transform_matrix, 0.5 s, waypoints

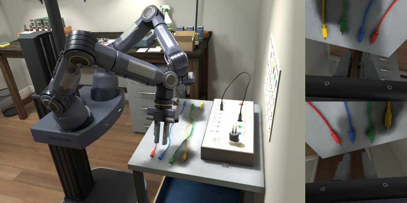R 495 -233 919, -1 -44 -90, 98 -17 7, 22. L 492 178 919, 0 46 -89, -99 -15 -8, 22. Base. Camera 763 -962 1492, -32 82 -47, 94 32 -9
right matrix: 0.182 0.983 -0.013 0.495 0.884 -0.170 -0.436 -0.233 -0.431 0.068 -0.900 0.919; gripper: 0.022
left matrix: 0.164 -0.986 0.001 0.492 -0.876 -0.145 0.459 0.178 -0.453 -0.076 -0.888 0.919; gripper: 0.022
base: 0.000 0.000 0.000

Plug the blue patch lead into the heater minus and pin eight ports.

right matrix: 0.121 0.988 -0.099 0.492 0.757 -0.156 -0.634 -0.230 -0.642 0.002 -0.767 0.884
left matrix: 0.063 -0.997 -0.050 0.488 -0.764 -0.081 0.640 0.183 -0.642 -0.002 -0.766 0.886
